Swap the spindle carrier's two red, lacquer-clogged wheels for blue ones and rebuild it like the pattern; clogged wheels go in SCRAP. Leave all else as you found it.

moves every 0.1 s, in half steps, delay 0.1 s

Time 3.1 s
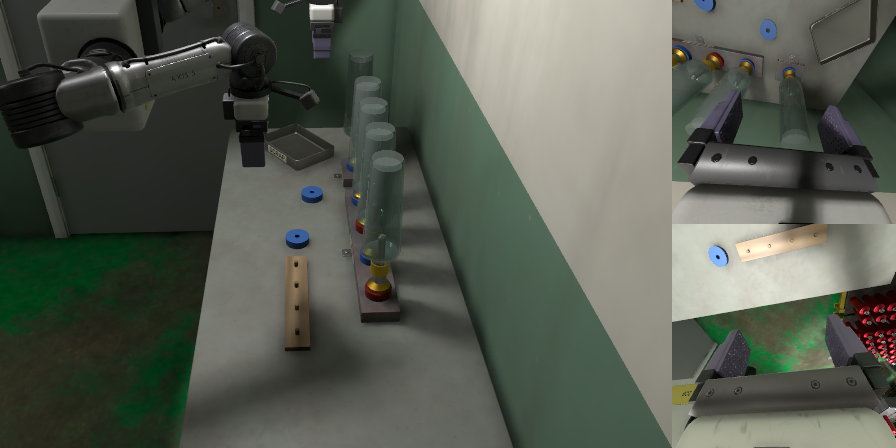C536 R467633491500600500506500400094e393598458 L494630608500600500494500600094e462597682

hold
R500496500 L500496500
R500488500e500488500 L500488500e500488500
R500474500e500474500 L500474500e500474500
R500462500e500462500 L500462500e500462500
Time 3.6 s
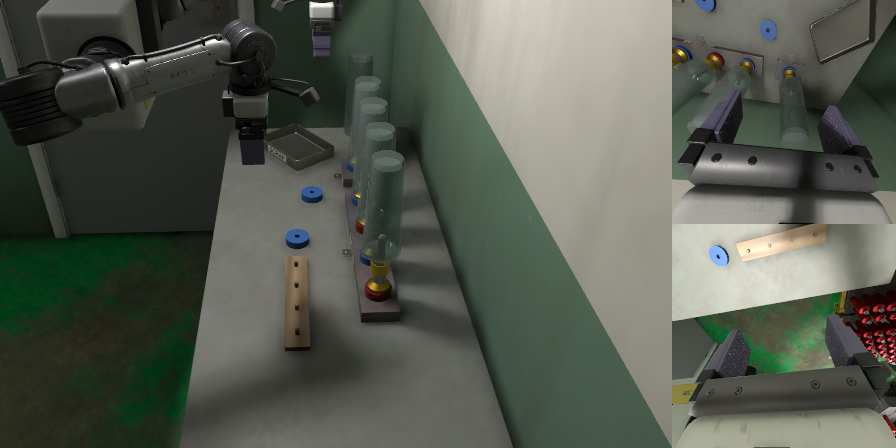C536 R467631492500600500506500400094e393597458 L494628608500600500494500600094e462596682

R500454500e500454500 L500454500e500456500
R500448500e501450502 L500448500e499452498
R500450500e501452502 L500450500e499454498
R500454500e500456500 L500454500e499456498
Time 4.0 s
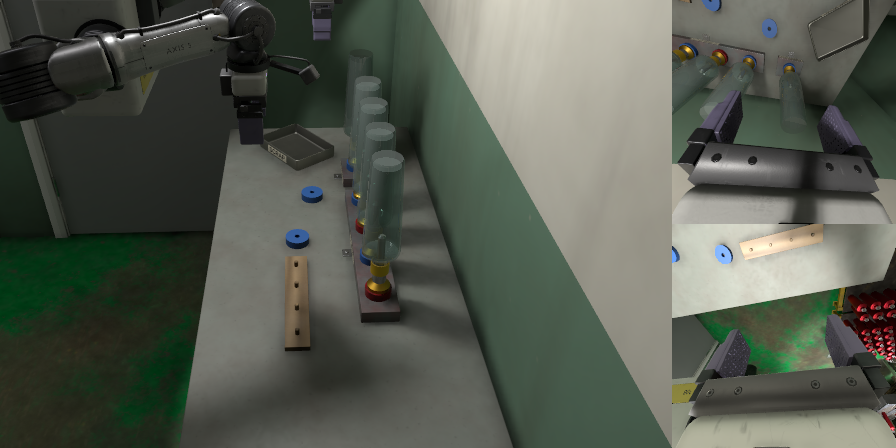C536 R467621492500600500506500400094e393588458 L494617608500600500494500600094e462586682

R500458500e500458500 L500458500e500458500
R500462500e500460500 L500462500e500460500
R500462500e500460500 L500462500e500460500
R500458500e500460500 L500458500e500460500
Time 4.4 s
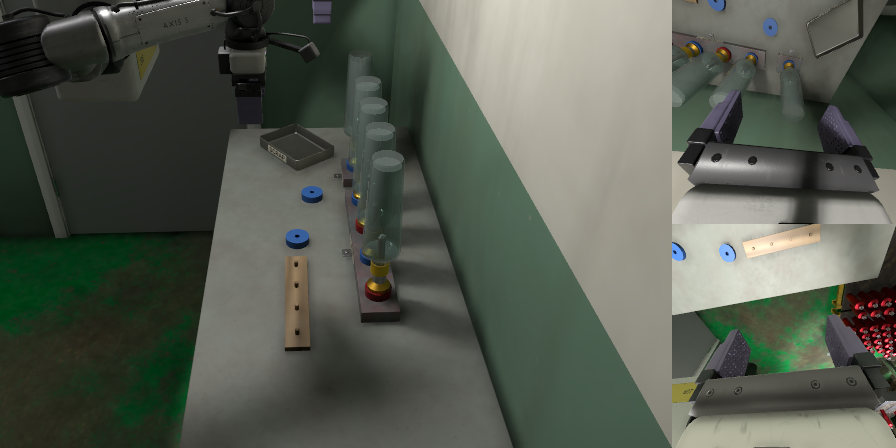C536 R467612491500600500506500400094e393578459 L494608608500600500494500600094e462577682

R500460500e500460500 L500460500e500460500
R500462500e500462500 L500464500e500462500
R500464500e500462500 L500464500e500462500
R500462500e500462500 L500460500e500462500
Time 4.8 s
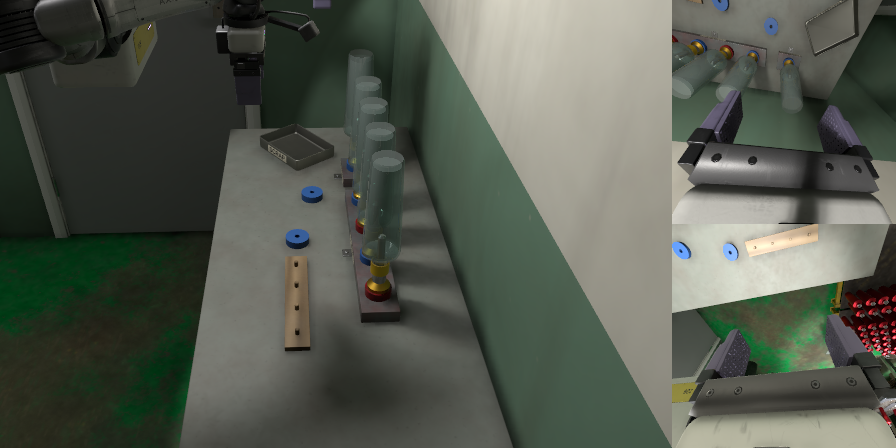C536 R467603491500600500506500400094e393570459 L494600608500600500494500600094e462569682

R500462500e500462500 L500462500e500462500
R500464500e500464500 L500464500e500462500
R500466500e502464499 L500466500e501464502
R500472500e501468497 L500470500e502466504
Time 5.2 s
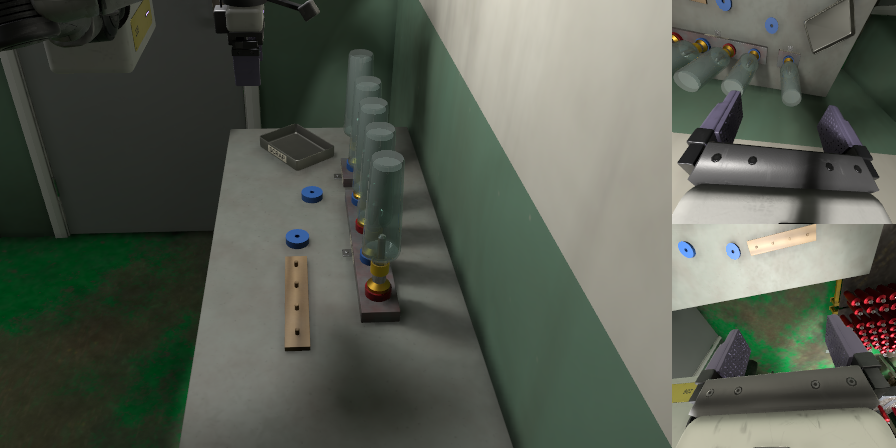C536 R467595491500600500506500400094e393562459 L494592608500600500494500600094e462561682

R500482500e501480497 L500482500e501478502
R500494500
hold
hold
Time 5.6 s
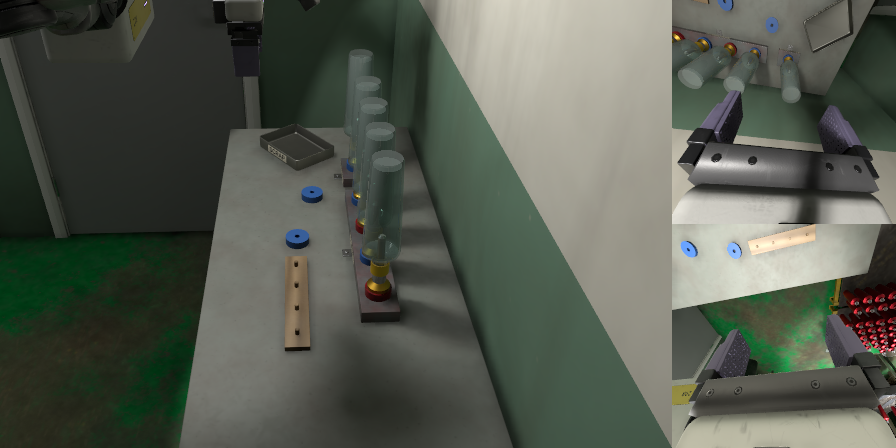C536 R467593491500600500506500400094e393557458 L494589608500600500494500600094e462556682

hold
hold
L501506506501500497500
L500514513502498495500
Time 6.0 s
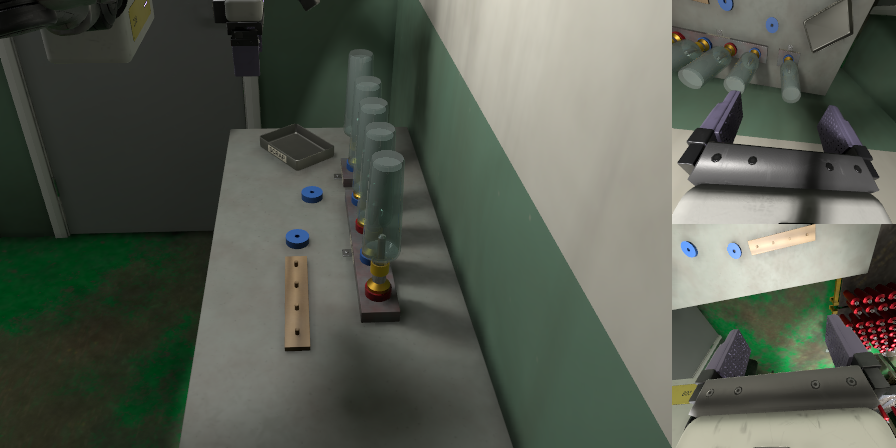C536 R467592491500600500506500400094e393557458 L494589608500600500494500600094e462556682

L501526527502498487500
L500538538504496482500
L500552555507494476500
L499562564509494470500
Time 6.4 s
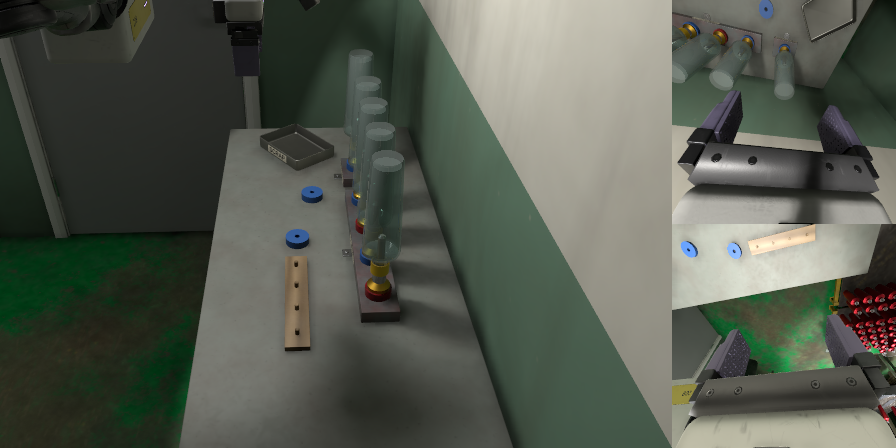C536 R467592491500600500506500400094e393557458 L494597616514599504490497600094e461558691

L498570572509494466500
L496574577509494466500e476518570
L496574580509494466500
L496572580510492463500
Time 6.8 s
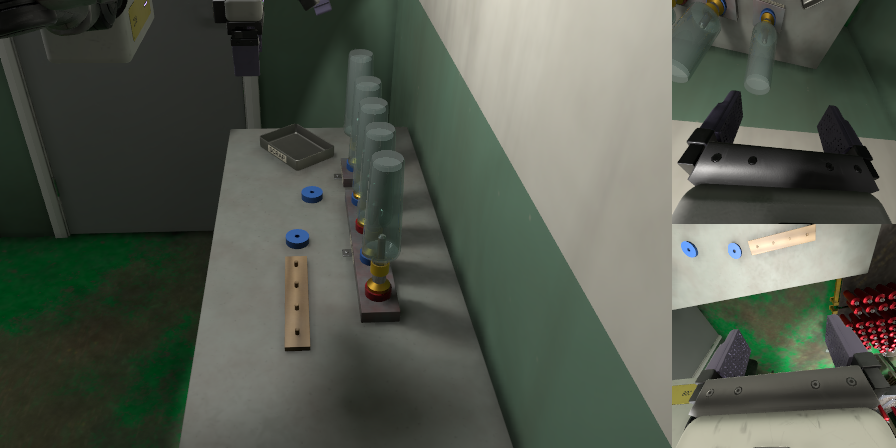C536 R467592491500600500506500400094e393557458 L494611630535593510486495599094e457562702

L495572578510492463500
L494570576510494465500
L491570580510494465500
L489568581510492463500e474544548
